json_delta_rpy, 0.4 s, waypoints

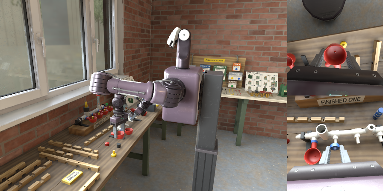R 441 -258 114, 62 1 -78, 1 -100 0, 26. L 399 62 136, 0 0 -100, 26 97 0, 58. Base. Camera -91 1075 692, 31 -91 -27, -95 -32 2

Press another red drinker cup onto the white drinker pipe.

{"right": {"position": {"x": 0.0, "y": 0.0, "z": -45.0}, "rotation": {"roll": 0.2, "pitch": -10.7, "yaw": 0.0}, "grip": 0.00}, "left": {"position": {"x": -0.2, "y": 0.5, "z": 0.6}, "grip": 0.44}, "base": {"forward": 0.0, "left": -0.4, "turn_left": 0.0}}
